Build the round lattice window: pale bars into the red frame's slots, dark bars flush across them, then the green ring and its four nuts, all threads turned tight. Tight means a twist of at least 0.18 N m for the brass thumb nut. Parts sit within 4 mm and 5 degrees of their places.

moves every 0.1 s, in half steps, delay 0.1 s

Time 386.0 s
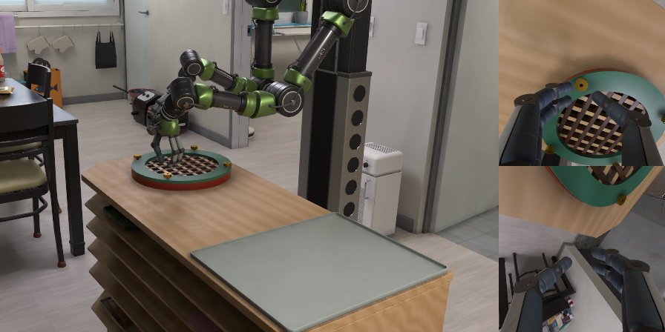C519 R417640786442576470490457410029t500476646i512523647m488522646e511621835 L438652697500600500418500557028t500524645i512478646m488478646e530606724

R483510439561420483500 L503500500500474500500
R483512439559420477500 L503500500498472501500
R484514440557420471500 L503500500498472501500
R484516440554418468500 L503502500500472500500
R483520442549416468500 L500500500500474500500
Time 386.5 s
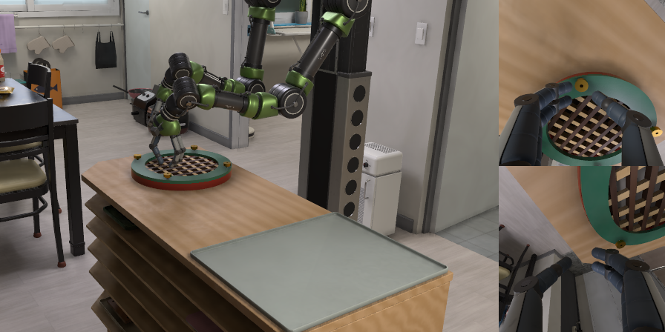C519 R414643774469593480539493408029t500476646i512523647m488522646e497619822 L438652697500600500409500541028t500524645i512478646m488478646e532607726

R483522439543412470500 L501500502500474500500
R482522437535408474500 L501500502500474500500
R483522436529404479500 L503502500500474500500
R483520436520402486500 L503500500500474500500
R485518435512400490500 L503500500498474501500
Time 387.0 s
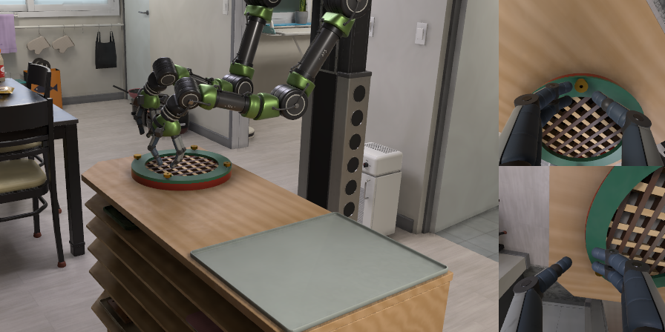C519 R410649760497600498589502454029t500476646i512523647m488522646e488615812 L438653697500600500402500522028t500524645i512478646m488478646e534608727

R485516435506398495500 L501500502498474501500
R485514435502398499500 L501500502498474501500
R485512435500402500500 L501500502500474500500
R486508439498408501500 L501500502500476500500
R488502451498426501500 L501498502500480500500
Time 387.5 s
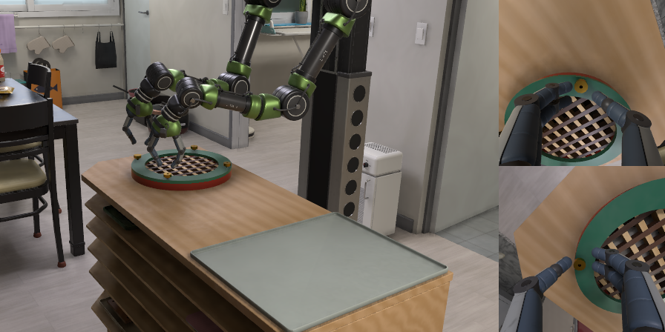C519 R407652748501600501599499515029t500476646i512523647m488522646e485613809 L438653697500600500400500506028t500524645i512478646m488478646e535609729

R492500465498446501500 L503496500500486500500
R496498480498468501500 L503496500
R501500492 L503498500
R502500499
L501502502
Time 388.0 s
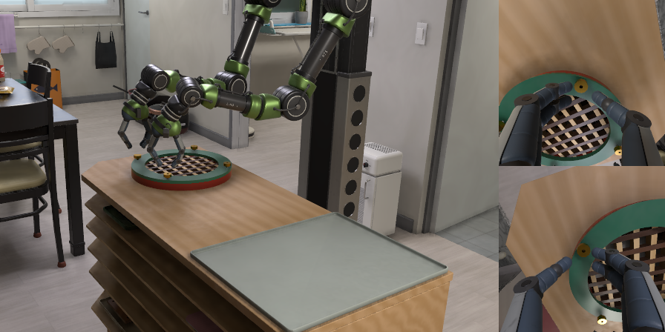C519 R406652742500600501589500545029t500476646i512523647m488522646e484613809 L438653697500600500400500498028t500524645i512478646m488478646e535610729

R501500502
hold
hold
hold
R501502502t500505500i500495500m500496500 L503502500t500497500i500504500m500503500
R501506502 L501504502t500491500i500505500m500509500
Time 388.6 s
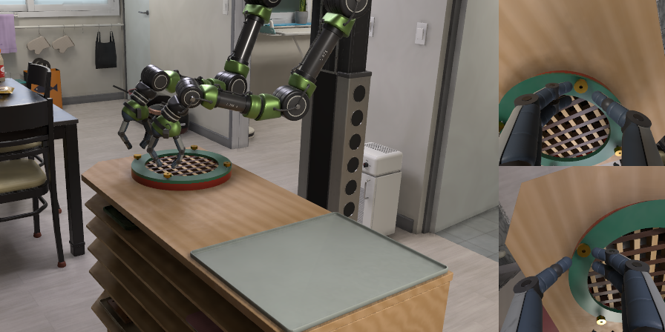C519 R406653742500600500589500545028t500477646i512522647m488522646e484613809 L438653697500600500400500498028t500523645i512478646m488478646e535610729

R501510502t500505500i500495500m500496500 L501508502m500504500
R501512502t500505500i500494500m500496500 L501510502t500496500i500505500m500504500
R501514502497500500500t500505500i500495500m500496500 L501512502t500497500i500505500m500503500
R501514502m500496500 L501512502t500499500i500501500m500501500
R501514502t500503499i500498499m500498500 L500512503t500493498i500504499m500505499
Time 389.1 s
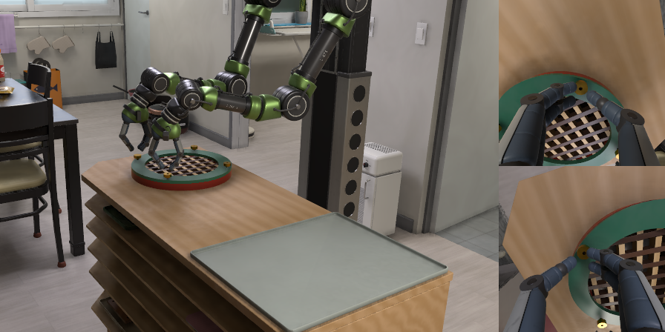C519 R406655742500600500590500545013t500485646i512514647m488515646e484613809 L437655697500600500400500498013t500515645i512485647m488485646e535610730

R501514502t500506498i500495498m500496499 L500512503t500499500i500502500m500501500
R503512500t500501500i500499500m500498500 L500510503501498502500t500494498i500506498m500505498
R503512500t500499500 L501510502t500501500i500501500m500500501
R503514500t500497501 L501514502t500496499i500503499m500503499
R501518502500508500500 L501518502498508501500t500504502i500498501m500499501
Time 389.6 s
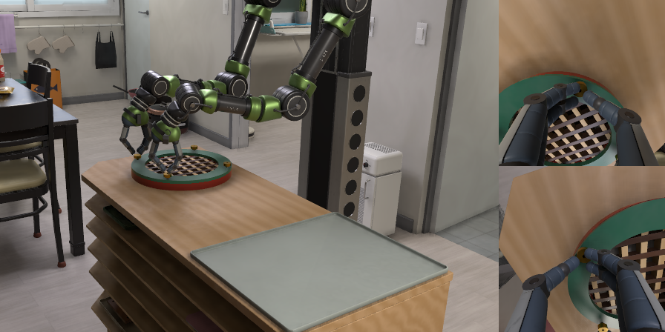C519 R406658742500600499590500545009t500486645i512513647m488513646e484613810 L437658697500600500400500497006t500511644i512489646m488488646e535610730

R501518502502550499500 L503518503500546500500t500503502
R501518504502596499500 L503514503499588498500
R500516503502634499500m500501501 L503516503499622498500m500497502
R498516501500652500500i500504502 L501514502500640500500i500497502
R500514503501658502500m500503502 L501514502501646502500i500496503m500494503
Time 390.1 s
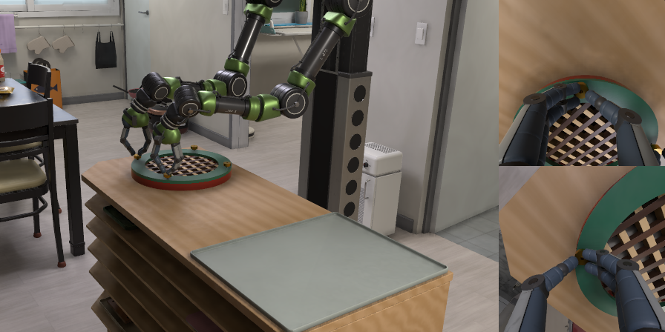C519 R406659743501600499597498475007t500486645i512509645m488510645e481610803 L438659698501600498419501558007t500514646i512489645m488491645e531606725

R500514503501660502500i500506503m500504503 L501514502503648500500
R500514503503660500500m500505503 L501514502503648500500m500493504
R501512504503652500500i500508504 L503512503503640500500i500495504m500492504
R499504506504612499500t500501500i500509504m500507504 L501504504504604499500i500494504
R499496506504556499500i500510505 L500496503504552499500i500493504m500491504
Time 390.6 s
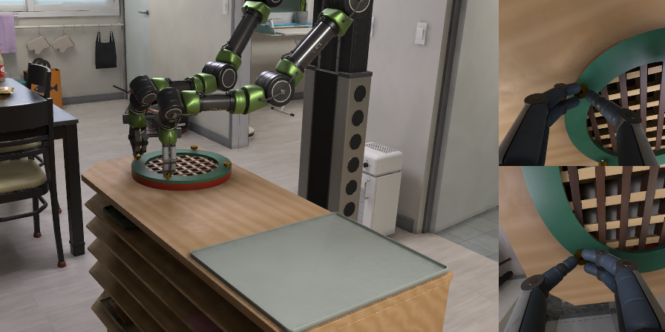C519 R406659743500600498539498408007t500485645i512509645m488510645e471599791 L438659698499600498490501599007t500514646i512490646m488489646e517594718

R500494503503480500500i500511505m500508504 L500494503503482500500
R500494500500414500500 L500494500501420502500i500493503m500492503
R502496499500370500500i500510503m500507503 L502496499501380502500
R503496500501350502500m500499499 L503496500501362502500
R503496500501344504500m500496498 L501496502501356502500i500501499m500501500
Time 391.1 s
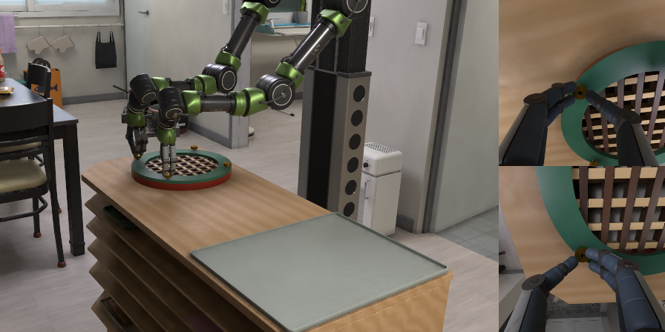C519 R406659743502600499577498437015t500486645i512518649m488517649e477605797 L437658697500600499448501585015t500514646i512483649m488481649e525601721

R500496500499342506500i500498499 L501496502501354502500i500504498m500505498
R500496500498342504500i500494498 L498496501501354502500m500506498
R499498498498350504500i500493497 L498498501501362504500m500504498
R499504498497390505500 L498506501501400504500i500501499
R497512500497446505500 L498514501501450504500
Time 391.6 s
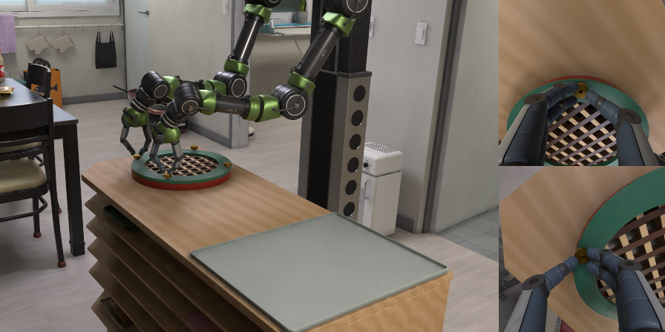C519 R406658742501600500594499534011t500486645i512514647m488514647e484613808 L437658697500600500400500507010t500514646i512487647m488487647e535609729

R500516503498524501500i500499500 L501516502500522503500
R501518504500588500500 L503518503500580500500
R500518503502630499500i500499501 L503518503499622498500
R498516501500652500500 L500516503500640500500
R498514501500658500500i500503503 L500514503501648502500
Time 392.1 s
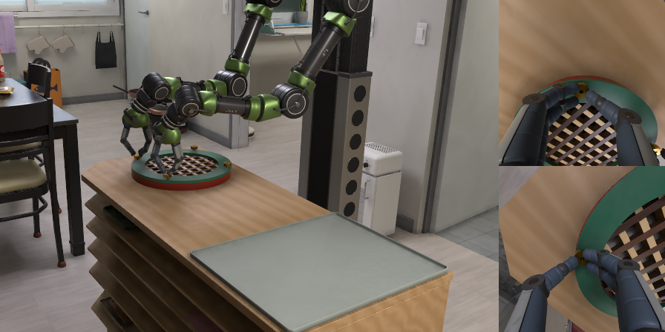C519 R406659743501600499597498476009t500486645i512510644m488513647e482610803 L438659698500600498418501558008t500514646i512488645m488489645e531606725

R498514501501662502500i500504504 L501514504503650500500i500499502m500497502
R498514504503662500500i500505504 L501514504503650500500
R498512504503654500500i500507505 L502512506504642499500
R499504506503614500500 L502504506504604499500m500496503
R499496506504558502500i500509505 L501496507506554498500i500497503
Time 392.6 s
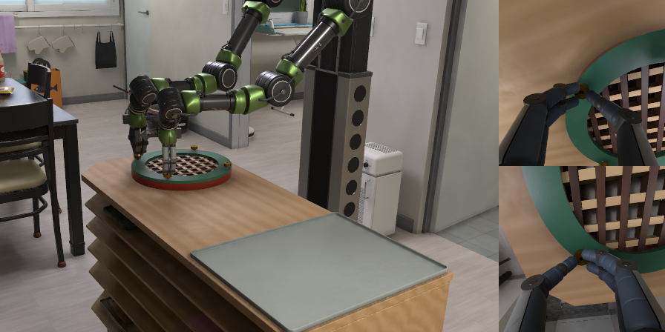C519 R406659743500600498540498408009t500485646i512508645m488513647e471599791 L438659697499600498489502599008t500514646i512489646m488489645e517594718

R498494504503480500500i500510505 L499494506504482499500m500495503
R497494503501416502500i500511505 L499494506503422500500
R498494501500372503500 L500494503503382503500i500496502m500496502
R501496502501352504500i500510503 L503496503503364503500
R504498502501344504500 L504496502503358503500i500500499
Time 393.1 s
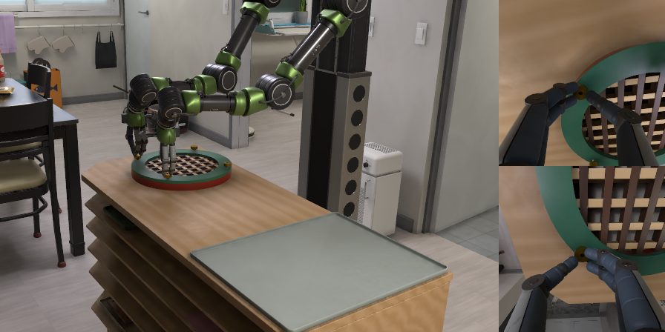C519 R406658743502600498578497437012t500486646i512517649m488513647e477606797 L437658697501600498448502585012t500514646i512485648m488485648e525601721

R501496502501342504500i500500499 L501496502503356503500m500502499
R500496500499342506500i500495497 L501496502503354503500i500502498m500503498
R497498500499352506500i500494497 L498498501501362504500
R497506500498392507500i500495498 L498506501501398504500
R497512500498446504500 L497514503501450504500
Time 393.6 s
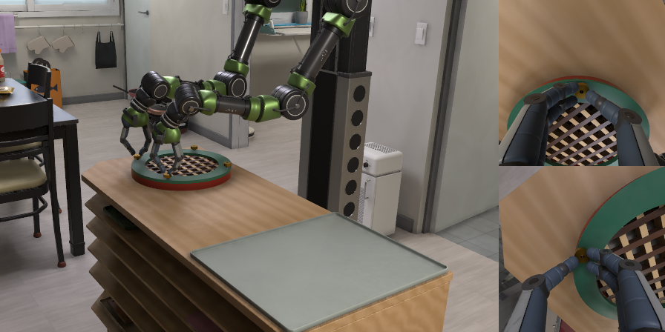C519 R406658742501600500594499534011t500486645i512514647m488513647e484613808 L438658697500600500400500507010t500514646i512487646m488487647e535609729

R500518503498524501500 L500518503501522502500
R501518504500588500500 L503516503500582500500
R500518503500632500500 L501516504499622498500
R497516503500652500500 L500516503500640500500
R498514501500658500500 L500514503501646502500i500499502m500497502
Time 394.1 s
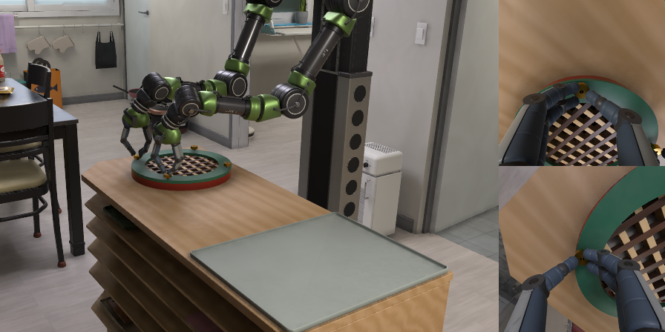C519 R406659743501600499597498476009t500486645i512510644m488513647e482610803 L438659698501600498418501558008t500514646i512488645m488489645e531606725

R498514501501660502500i500503503 L500514503503648500500m500497502
R500514503503662500500i500504503 L501514504503650500500i500498502m500496502
R500512503503654500500i500505504 L502512506504642499500
R499504506504614499500i500506504 L502504506506606501500m500495503
R499496506506558501500i500507505 L501496507507554499500i500497503
